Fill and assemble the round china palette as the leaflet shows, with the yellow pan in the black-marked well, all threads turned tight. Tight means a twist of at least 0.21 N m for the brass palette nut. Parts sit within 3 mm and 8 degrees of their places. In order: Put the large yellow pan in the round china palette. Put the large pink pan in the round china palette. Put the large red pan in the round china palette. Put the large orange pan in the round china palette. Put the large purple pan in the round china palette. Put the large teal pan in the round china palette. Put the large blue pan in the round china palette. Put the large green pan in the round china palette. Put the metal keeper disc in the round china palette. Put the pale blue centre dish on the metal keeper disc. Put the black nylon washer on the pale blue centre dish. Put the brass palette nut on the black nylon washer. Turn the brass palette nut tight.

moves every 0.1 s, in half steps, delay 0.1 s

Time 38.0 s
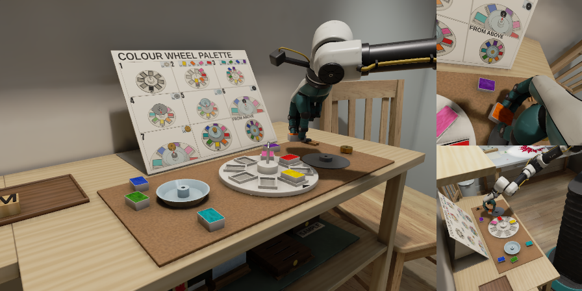C517 R548548426495600494498506600024t515527624i524566625m506566625r490541557l479541552e619493359

R484498392493516505500t501512497i500494498m500494498r499501499
R485500399493516505500t501514496i500493498m500493498r499501499
R488510420493514505500i499493498
R491518445493510503500t501515496i499492498m500492498r500501500
R494514472
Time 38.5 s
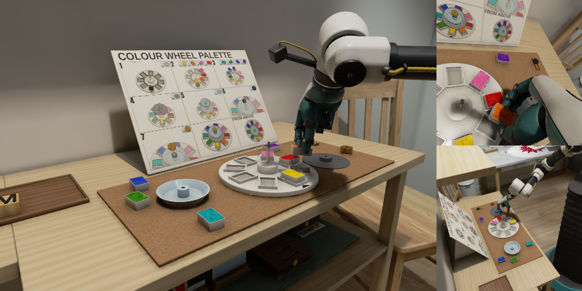C517 R545548400489599489511512599023t515527624i524565625m506566625r490542556l478542551e621502347

R496504491
R498498500500500500500
Rt501513497i499494499m499493498
R500500498t501512498m499494498
R498508500500502498500t501511498i499495499
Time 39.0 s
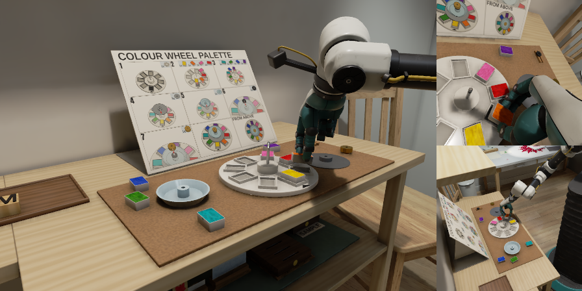C517 R544550397488599488513514598024t515527624i524565625m506566625r490543556l478542551e620506343

R496516501501504496500t501509498m500495498
R496516501t501507498i499497499m500497498
R498512500t500505499i500498499m500498499r500500501l500500501
R500508500502500500500t500504499r500499502l501499502
Rt500506498i500497499m500497499r500499502
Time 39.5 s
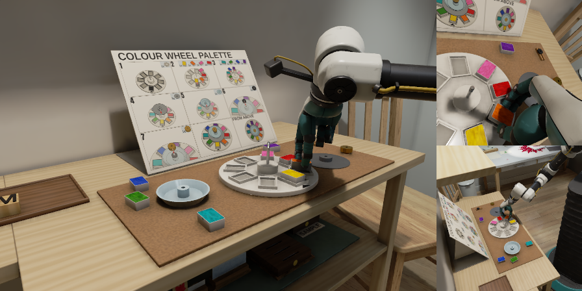C517 R544554397490599488515513598025t515526624i524566625m506566625r490543557l478542551e617509340

R502500500t501509498i499496499m500495499
R504498501502500498500t501512497i499495499m500494498r500501499l500501499
R500500500508500493500t501516496i499492498m499492497
R497502497513500486500r500501498
R493504492516500483500t501515496i499494498m500494497
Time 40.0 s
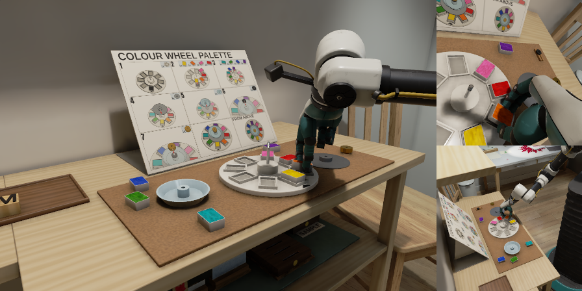C517 R545555398492599492516509598023t515526624i524565625m506565625r490543557l478542552e616510339

R491506492516500483500t501514497i499495499m500495498
R493504494510500490500t501513497
hold
Rt501512497
Rt501511498i500495499m500495499
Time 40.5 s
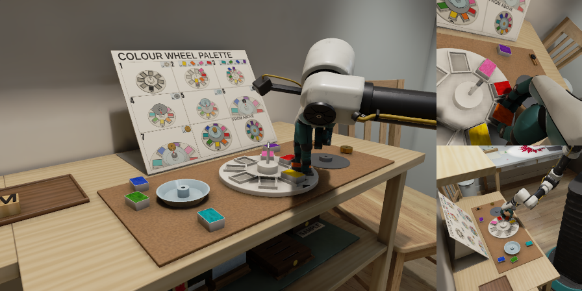C517 R544556397501600501516499599024t515527624i523565625m506565625r490543556l478542551e608517330

Rt501508498i500497499m500497499
Rt500503500i500499500m500499500
Rt500499500i500501500m500501500
Rt500497500i500503500m500503500
Rt500495500i500505500m500505500
R498498498
Rt500498500i500503500m500503500r500499502l500499501
Ri500502500r500498506l501498505
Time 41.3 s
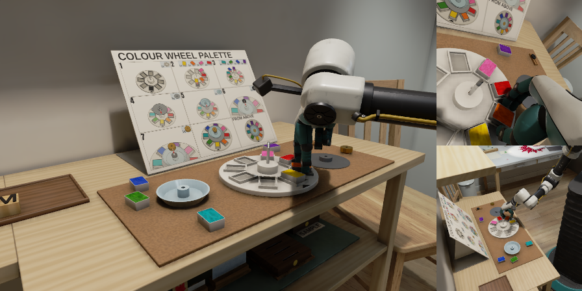C517 R544556397501600501516499599035t515521624i524571625m506571625r490543556l478542551e608517330

Rm500501500r500499504l500499503
Rr500497504l500499502
R498494498r500498503l501498503
R498484498r500499503
R500470502r500500502
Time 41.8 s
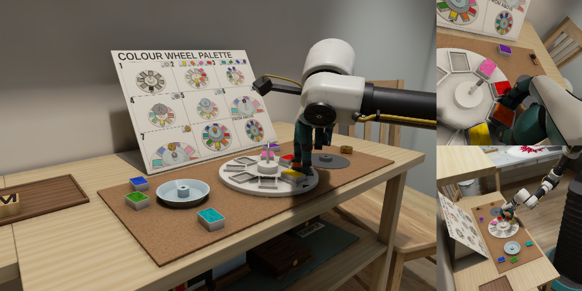C517 R544556397501600501516499599036t515521624i524572625m506572625r490539563l478539556e608517330

R496462520500492500500r500500502l500500501
R491464543500482500500r500501502
R486474575500472500500l500501501
R483484601500462500500
R478490614500458500500l500501501
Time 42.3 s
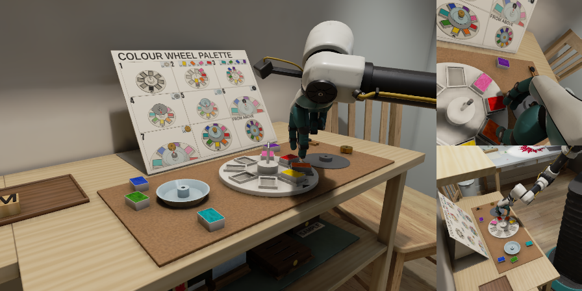C517 R542549408501600501501499600036t515521624i524572625m506572625r490540566l479539559e611508345

R478494614500456502500
R478494612500456502500
R482494606500458502500
R484504585502464502500
R490514557502474502500
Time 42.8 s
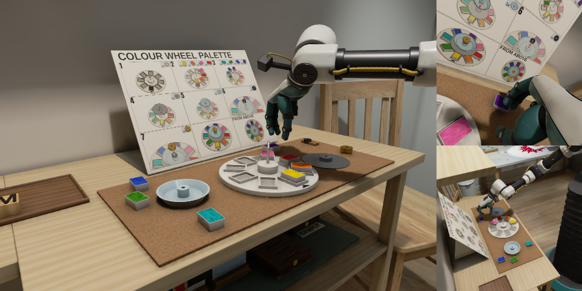C517 R537548437501600499464501593036t515521624i524572625m506572625r490540566l479539559e604499360

R494512529502486500500
R498502508502494500500
hold
R501498496
R498500498t500497500i500503500m500503500
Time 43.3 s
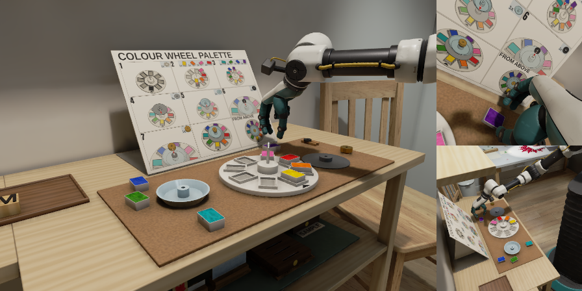C517 R536550443500600500455500589036t515521624i524572625m506572625r490540566l479539559e601498361

R500518498
R502534498t500498500i500502500
R502540498
R500530498
R500516498
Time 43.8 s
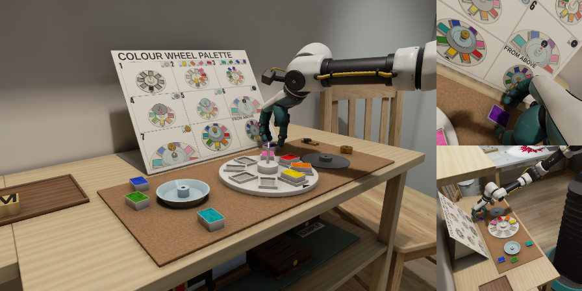C517 R536558443500600500455500589041t515519624i524575625m506575625r490540566l479539559e598501358

hold
hold
hold
Rt500506500i500495500m500495500
hold
Ri500495500m500495500
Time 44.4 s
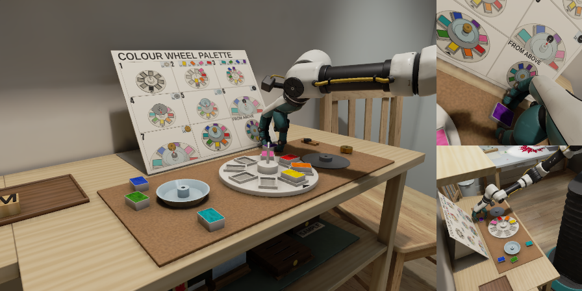C517 R536559443500600500455500589036t515522624i524572626m506572625r490540566l479539559e597502358

Rt500504500i500495500m500495500
Rt501504499i500497499m500498499
Rt502517495i499491497m500492497r500500497l500500498
Rt500504499i500497499m500497499r500500499l501500500
Rt501513497i499492499m500493498r500500498l500500499
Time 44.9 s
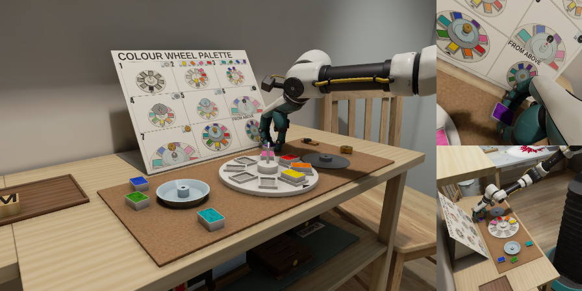C517 R536559443500600500455500589025t515528624i524567625m506567624r490540566l479539559e597502358

Rt502524492i498487497m499487496r500500497l500500497
Rt503530489i498485496m499486495l501500497
R501484496t503527490r500500497l501501498
R499464496t502523493i499488497m500489496r500500497l501501498
R497454493500492500500t501518495i499491497m500492497l500500498
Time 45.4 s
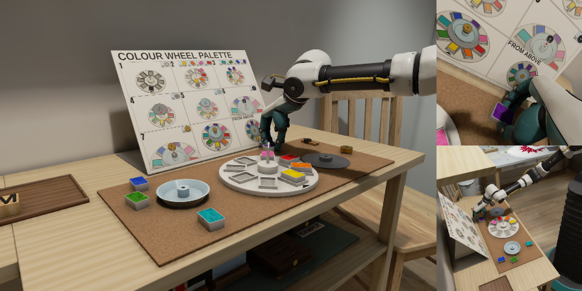C517 R536558443500600500455500589022t515528624i524566625m506566625r490540562l479540556e598501358

R492458488498476500500t501513497i499493498m500494498r500500497l500500498
R486468481496458501500t501509498i499495499m499496499l500500498
R478472471494444501500t501507498i499497499m499497499r500501498l500501498
R473478464492436498500t501505499i500498500m500498500
R468484458492432498500t501504499r499502500l500501500
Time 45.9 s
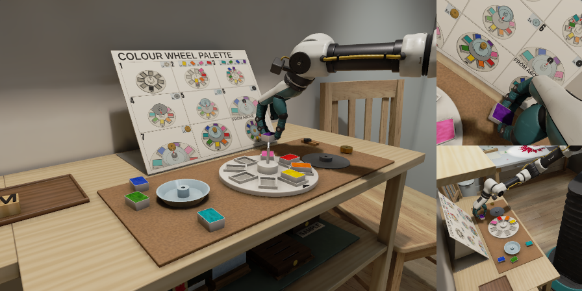C517 R533550439500600498434502575024t515527624i524566625m506566625r490541558l479540552e604496363

R464490458494432499500t501506499i500497499m500497499l500500501
R464494456495432497500
R464496456493432496500t500505499m500497499
R464494456493430496500t500507498
R464494456495430495500t500509498i499496499m500497499
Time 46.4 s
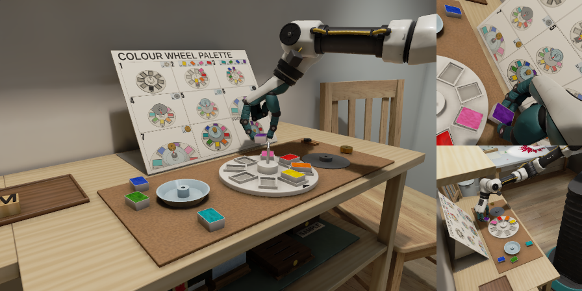C517 R525548429506600494403507524025t515526624i524566625m506566625r490542558l478541553e596493366

R467496454497432495500t501510498m499496498r500500499l500501499
R467496454497432493500t501511498i499495499m499495498r500501498
R468498457497434493500t501511497i499494499l500501499
R471502461497438493500
R481512472499448494500t501510498i499495499l501500499
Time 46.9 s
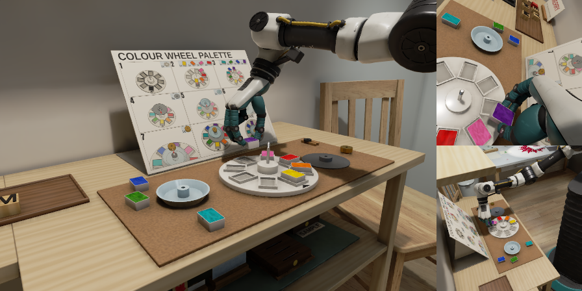C517 R516549417515599497410512459024t515527624i523566625m506566625r490543556l478542552e571492365

R490512481501464496500t501509498
R498504489500482498500i500495499m500496499
R503496497t501508498
Ri500496499
Rt500507499m500497499
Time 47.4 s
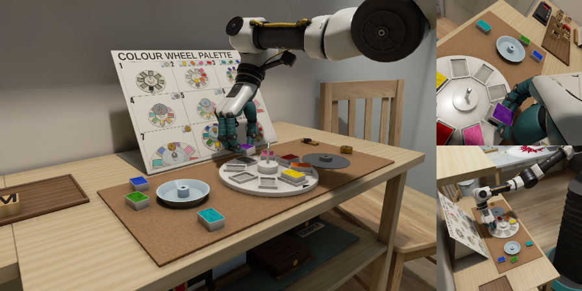C517 R514551414517598500421514440024t515527624i524566626m506566625r490543556l478542551e563489365

R501500496498502500500t500506499i499497499l500499501
R503510497496502499500r500499501
R503514497496502499500t501505499i500498499m500498499l500499502
R503512497r500499502
R503506497
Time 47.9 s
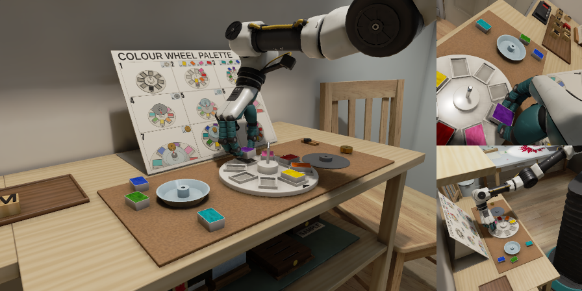C517 R514554414518598497421513440025t515527624i524566625m506566625r490542557l478541552e560487365

R501502496t500508498i499496499m500497499
R499500496t501510498i499495499m500496499r500501499l501500499
R495498497t501510497m500495498r500501498l501501499
R497498497501500506500t501511497i500494499
R503498497499500514500l500501499
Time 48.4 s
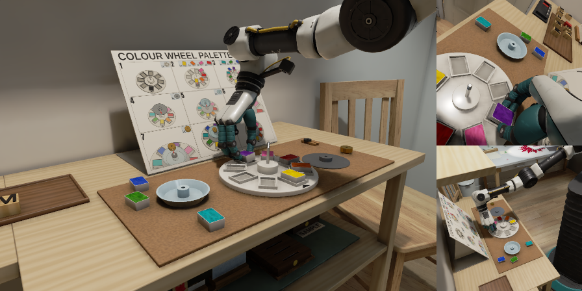C517 R513555415518598498421513441024t515527624i524566625m506566625r490543557l478541552e558486365

R509500498500500520500t500512497i499495499
R511502496499500524500
R509502496500500520500r500501499
hold
hold
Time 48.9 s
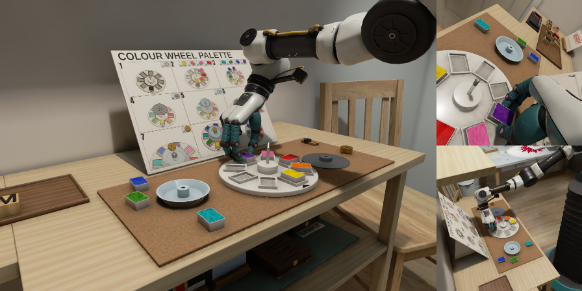C517 R514556415501600497420499440024t515527624i523566625m506566625r490543556l478542551e569491366

hold
R503496497t500506499i500497499m500497499
Rt500501500i500501500m500500501
Rt500498500i500502500m500502500
Rt500496500i500504500m500504500
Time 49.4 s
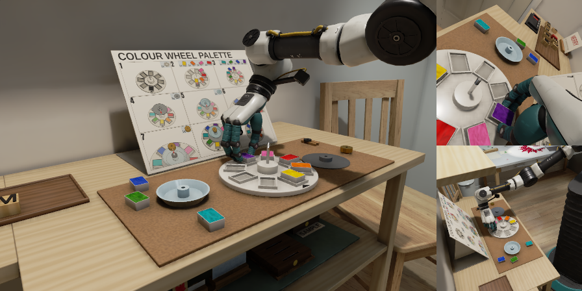C517 R514556415501600497420499440025t515527624i524566625m506567625r490544556l478542551e569491366

Rt500492500i500508500m500508500r500499502l500499501
R501496496r500498506l501498505
Rt500496500i500504500m500504500r500499504l500499503
Rr500497504l501498503
Rr500499504l501498503
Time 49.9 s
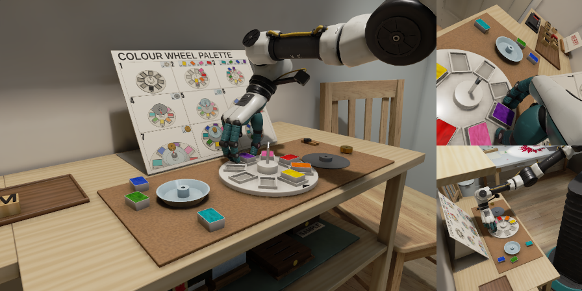C517 R514556415501600497420499440041t515519624i524575626m507575625r490542561l478540555e569491366

Rr500499505
R501488496r500500502l500500502
R501476496r500500502l500500501
R499464487l500500501
R496460471
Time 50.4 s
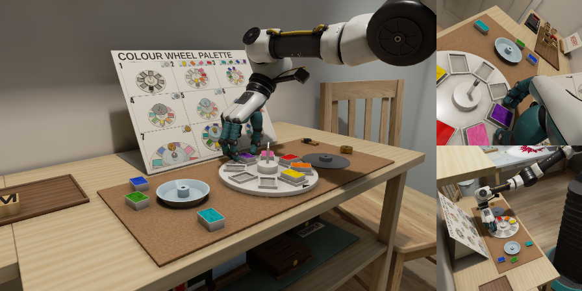C517 R514554414501600497420499440042t515519624i524575625m507575625r490540566l479538558e572492366

R488466442502502500500l500501501
R479480414
R473490394500504502500
R472494390500504502500
R473494388500504500500
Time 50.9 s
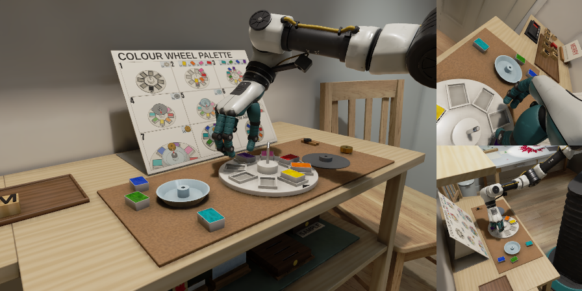C517 R510549399501600498419500442042t515519624i524575625m507575625r490540566l479539559e584500360

R472494390500504500500
R470496391
R470496391502502500500
R471496394502504500500
R473496394
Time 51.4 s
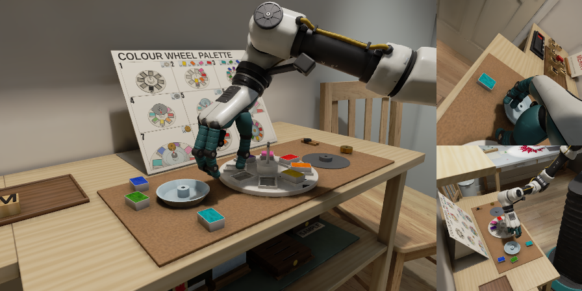C517 R503548371501600499417500444042t515519624i524575625m507575625r490540566l479539559e587512345

R477504407500504500500
R482514431
R490516459
R495508483
hold
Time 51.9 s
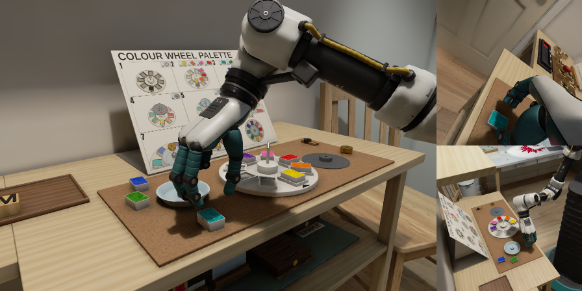C517 R498550351500600500416500446042t515519624i524575625m507575625r490540566l479539559e581520325

hold
hold
R500516500502500500500
R500536500
R502542498
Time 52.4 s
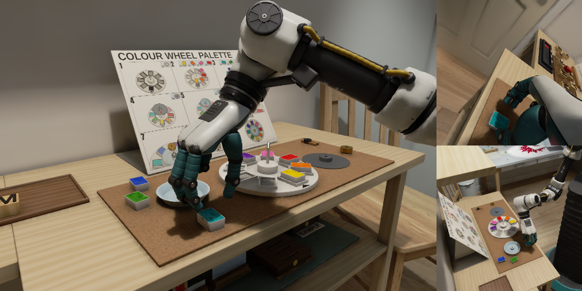C517 R497552351500600500416500446042t515519624i524575625m507575625r490540566l479539559e581520325

R500530498
R500516500
hold
hold
hold
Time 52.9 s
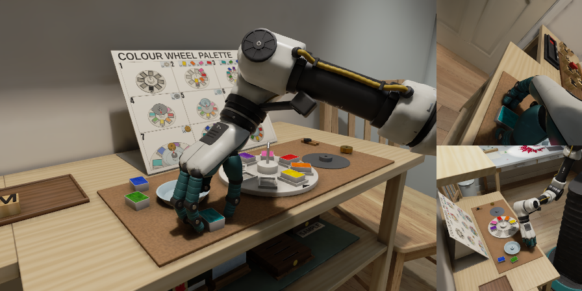C517 R498559351500600500416500446042t515519624i524575625m507575625r490540566l479539559e581521323

Rt500505500i500495500m500495500
hold
Ri500495500m500495500
Rt500504500i500495500m500495500
Ri500496500m500496500
Rt500504500
